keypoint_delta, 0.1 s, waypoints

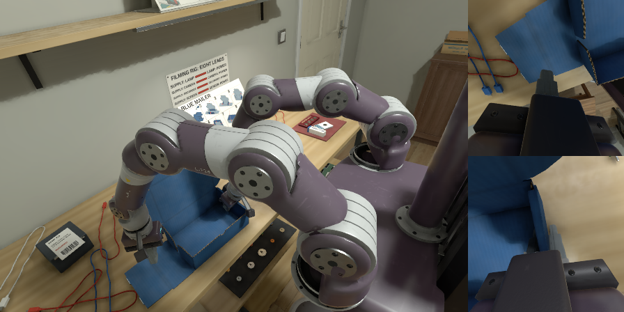R -84 724 688, -29 89 36, 73 -4 69, 15. L -290 649 434, 1 100 0, 99 -1 15, 0. Base. Camera 751, -5 58 81, 100 9 0

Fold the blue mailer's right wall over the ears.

R500511497505499510499498504 L501500500498501500498500500 B500500500
